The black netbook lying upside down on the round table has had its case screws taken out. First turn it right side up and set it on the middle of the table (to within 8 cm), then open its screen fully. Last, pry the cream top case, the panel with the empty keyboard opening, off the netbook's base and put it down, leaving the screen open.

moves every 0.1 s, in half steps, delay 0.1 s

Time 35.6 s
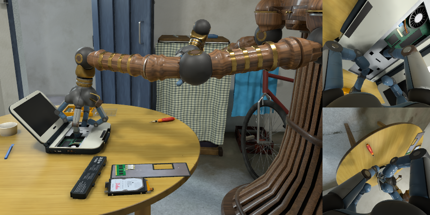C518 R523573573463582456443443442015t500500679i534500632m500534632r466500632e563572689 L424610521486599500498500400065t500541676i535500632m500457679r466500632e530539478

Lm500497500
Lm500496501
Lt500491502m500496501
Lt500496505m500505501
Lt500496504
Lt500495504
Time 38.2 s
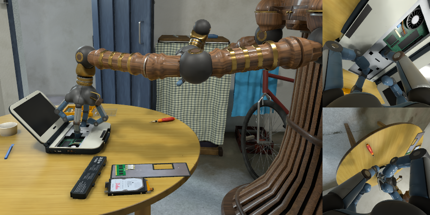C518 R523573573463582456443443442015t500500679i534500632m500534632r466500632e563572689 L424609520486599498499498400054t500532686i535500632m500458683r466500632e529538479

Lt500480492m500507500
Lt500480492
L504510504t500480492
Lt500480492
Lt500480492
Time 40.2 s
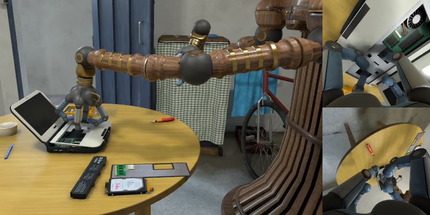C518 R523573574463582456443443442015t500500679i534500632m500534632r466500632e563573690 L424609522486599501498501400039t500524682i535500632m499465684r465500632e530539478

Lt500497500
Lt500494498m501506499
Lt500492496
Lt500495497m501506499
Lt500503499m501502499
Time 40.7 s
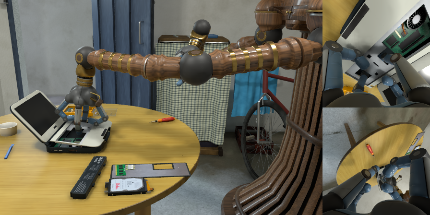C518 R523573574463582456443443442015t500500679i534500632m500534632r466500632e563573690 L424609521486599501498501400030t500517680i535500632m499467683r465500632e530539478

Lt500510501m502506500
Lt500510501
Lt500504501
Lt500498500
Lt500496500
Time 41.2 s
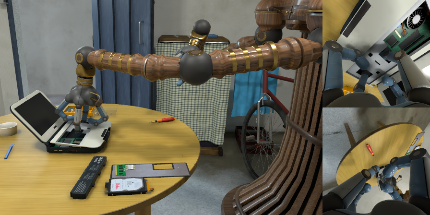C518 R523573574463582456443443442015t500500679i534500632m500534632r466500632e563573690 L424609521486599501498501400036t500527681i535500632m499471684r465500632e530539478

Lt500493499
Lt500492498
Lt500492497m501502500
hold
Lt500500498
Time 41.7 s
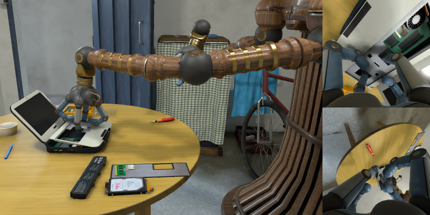C518 R523573574463582456443443442015t500500679i534500632m500534632r466500632e563573690 L424609521486599501498501400027t500518679i535500632m499472684r465500632e530539478

Lt500504500
Lt500507500
Lt500508501
L503506494t500504502
L505492494t500499501
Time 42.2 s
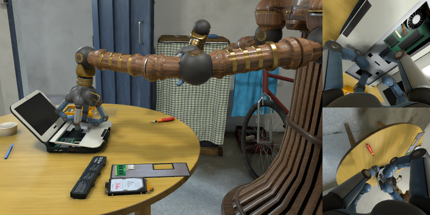C518 R523573574463582456443443442015t500500679i534500632m500534632r466500632e563573690 L424609521486599501498501400035t500526679i535500632m499472684r465500632e530539478

L507474495t500496500
L508450497t500495500m501503500e498472496
L512436499t500493499
L510440499500500500500t500492499m501504499
R502498498 L508452499t500492497m501504499
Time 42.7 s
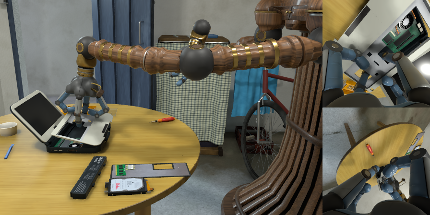C518 R523573573463582456443443442015t500500679i534500632m500534632r466500632e563573690 L425599521485599500498500400030t500522681i535500632m500472685r465500632e530534475

L506472499t500495497
Lt500501498m501503500
Lt500509501m500504500
Lt500510501m500504500
Lt500510501m501504499
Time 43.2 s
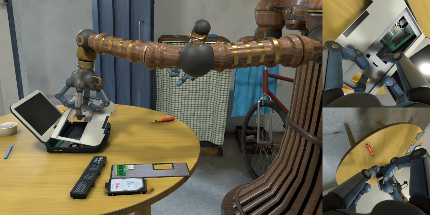C518 R523573573463582456442443442015t500500679i534500632m500534632r466500632e563572689 L426594521486599500498500400028t500523680i535500632m501476684r465500632e530532474

Lt500501501
Lt500495500m501504499
L503498494
Lt500496500m501504499
Lt500498500m501504499
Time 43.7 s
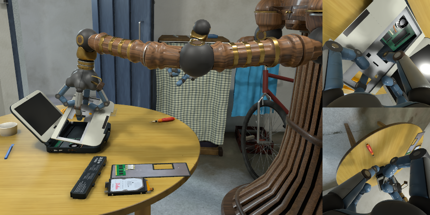C518 R523573573463582456443443442015t500500679i534500632m500534632r466500632e563572689 L426594520486599500498500400026t500524680i535500632m502478684r465500632e530532474

Lt500498500m501504499
L504500498t500497499m501505499
Lt500493498m500502500
Lt500485495m497513494
Lt500484493
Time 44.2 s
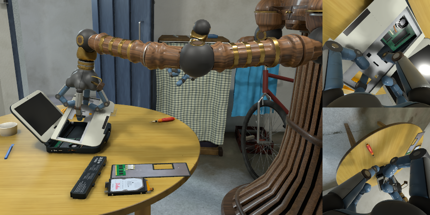C518 R523573573463582456443443442015t500500679i534500632m500534632r466500632e563572689 L426594520486599500498500400024t500521681i535500632m503478685r465500632e530532474

Lt500481491
Lt500481490
Lt500481490m499511496
Lt500481490
hold
hold
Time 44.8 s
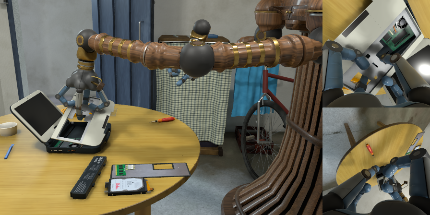C518 R523573573463582456443443442015t500500679i534500632m500534632r466500632e563572689 L426594520486599500498500400018t500516680i535500632m501478684r465500632e530532474

L502498498
hold
hold
L516486500498500502500
L530472499494500501500
L549470497494498501500t500492495
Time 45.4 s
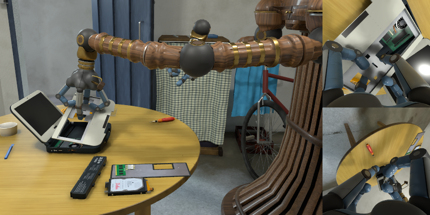C518 R523573573463582456442443442015t500500679i534500632m500534632r466500632e563572689 L427593520486599499498498400018t500515680i535500632m501478685r465500632e530532473

L567476497494496501500t500488493e516498447
L585490497494496503500t500485492e519504438
L597498496494494501500t500481490e525514436
L601504496496494502500e526520440
L603506497496494502500e526518446
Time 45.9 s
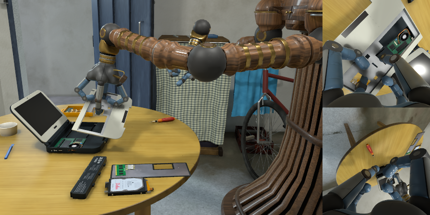C518 R523573573463582456443443442015t500500679i534500632m500534632r466500632e563573689 L446588520482598491502492400017t500515680i535500632m501478685r465500632e535532455

L603504497496492502500
L601506496494492499500
L595516498494494495500e515500473
R502500500 L583530499497494490500e510484479
L551546497500494484500e502500496
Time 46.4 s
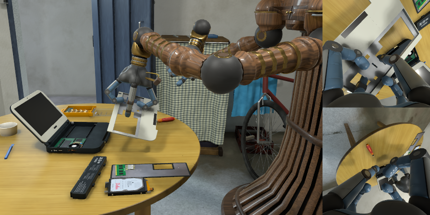C518 R523573573463582456443443442015t500500679i534500632m500534632r466500632e563573689 L474591519479597486508487401017t500515680i535500632m501478685r465500632e543536441

L518558498502496478500e494524516
L504552500504498482500
L502540500505498490500
L502528498504498496500
L502524498504500498500
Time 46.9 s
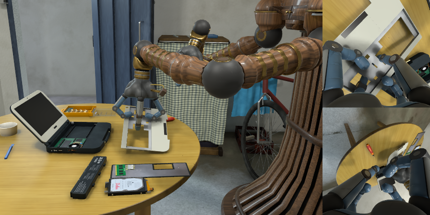C518 R522573573463582456442443442015t500500679i534500632m500534632r466500632e563573689 L480604519493599487510488401017t500515680i535500632m501478685r465500632e544540441

L502522498506500499500t500494496
L502518498
L502510498t500494496
Lt500490494
Lt500487493
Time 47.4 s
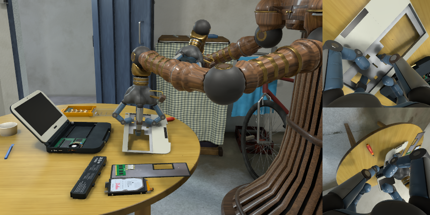C518 R523573573463582456443443442015t500500679i534500632m500534632r466500632e563573690 L481609519495599489510490401019t500515680i534501631m500476685r465501631e544544441

Lt500484491
Lt500501499m500495500
Lt500510502
L500502500t500510502m500494500
Lt500510501m499494500
L502500500t500510501
Lt500510501m498494500
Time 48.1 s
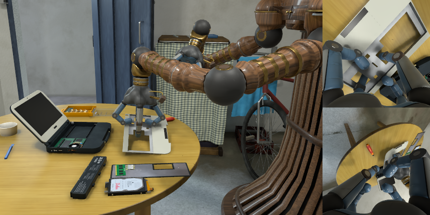C518 R523573573463582456443443442015t500500679i534500632m500534632r466500632e563573689 L480610519495599490510491401031t500525681i535500632m501474683r465500632e545544441

Lt500510500m499494500
Lt500510500m500494500
Lt500510500m501494500
Lt500509499m502492501
Lt500505499m503490502
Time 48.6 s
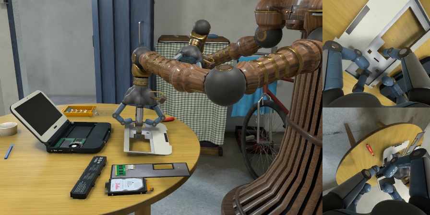C518 R523573573463582456443443442015t500500679i534500632m500534632r466500632e563573689 L481610519494599490510491401054t500542682i535500632m499468682r465500632e545544440

Lt500500498m503487503
Lt500497498m502487503
Lt500497498m500487503
Lm498488503
L502500500m497490503
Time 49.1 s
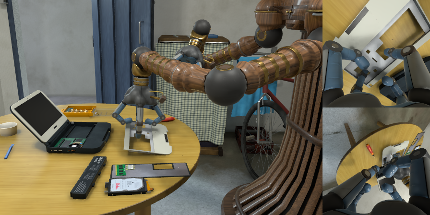C518 R523573573463582456443443442015t500500679i534500632m500534632r466500632e563573689 L481609518494599490510491401064t500543679i535500632m502460683r465500632e545544440

L502488500m495493502
L502470500t500501500m495495502
L502450498500500502500t500499500m499501499e496470496
L507436495502502504500t500498500m502497499
L520430486505504515500m503494499
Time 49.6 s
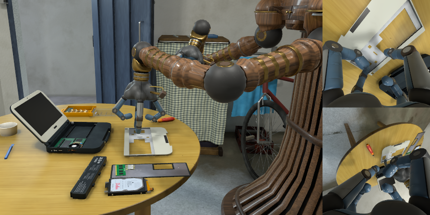C518 R523573573463582456442443442015t500500679i534500632m500534632r466500632e563573690 L481603519493599491510491401070t500543678i535500632m497453686r465500632e545540440

L532432479507504525500t500498500m502494499
L537436472509506529500m501497499
L537438472511508529500m500500498e555492431
L535444473509506529500m500501498
L533448475509506527500m500502498
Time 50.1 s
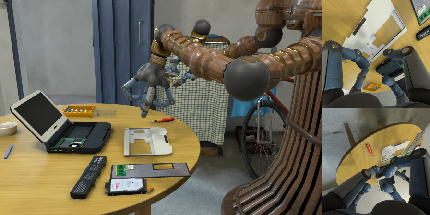C518 R523573573463582456443443442015t500500679i534500632m500534632r466500632e563573690 L487585513471596499506500400072t500540678i535500632m500449684r465500632e556536424

L528456479508506521500m500503498
L522464482506504517500m500504498
L515474490505502513500t500499500m500504498
L511482493503502508500t500497499m500503498
L506490497
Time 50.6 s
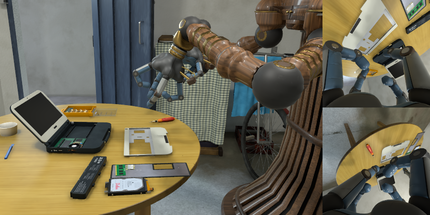C518 R523573573463582456443443442015t500500679i534500632m500534632r466500632e563573689 L493573508452588506501508400067t500540678i535500632m500453680r465500632e568537412

L502496498500500502500t500498499
L502500500t500499499
hold
hold
hold
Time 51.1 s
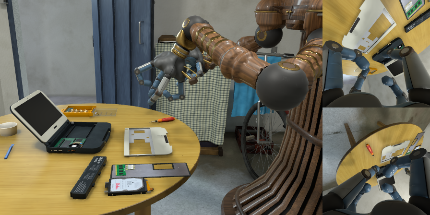C518 R523573573463582456443443442015t500500679i534500632m500534632r466500632e563573689 L494572507450587507501508400062t500536677i535500632m500455679r465500632e569537411

hold
L502498502
hold
hold
R502498500
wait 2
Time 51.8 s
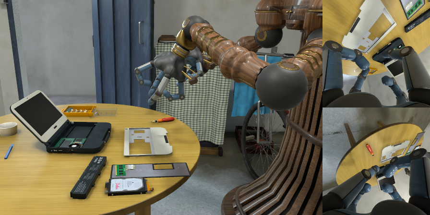C518 R523573573463582456443443442015t500500679i534500632m500534632r466500632e563573689 L494572508450587507501508400062t500536677i535500632m500455679r465500632e569537411

hold
hold
hold
hold
hold
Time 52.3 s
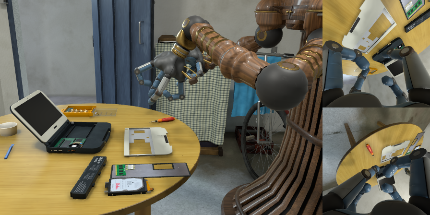C518 R523573573463582456443443442015t500500679i534500632m500534632r466500632e563573689 L494572508450587507501508400062t500536677i535500632m500455679r465500632e569537411

done
